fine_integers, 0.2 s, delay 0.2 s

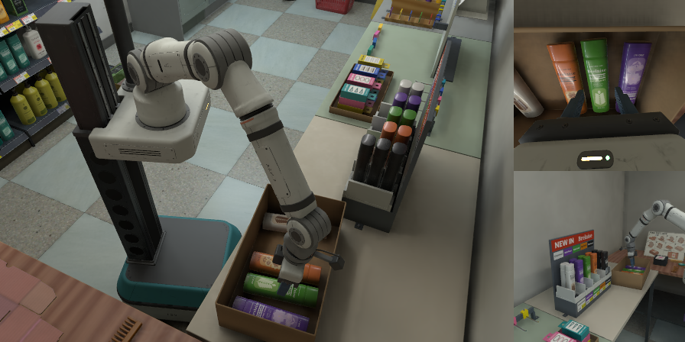R 465 -448 85, -17 2 -98, -14 -99 0, 57. Base. Camera 456 -936 937, -8 70 -71, 99 11 -1
46483,-44840,8512,-31108,2206,2757,5740,0,0,0

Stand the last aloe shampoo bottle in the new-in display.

46342,-44854,5751,-31105,2201,2767,5740,18,0,0
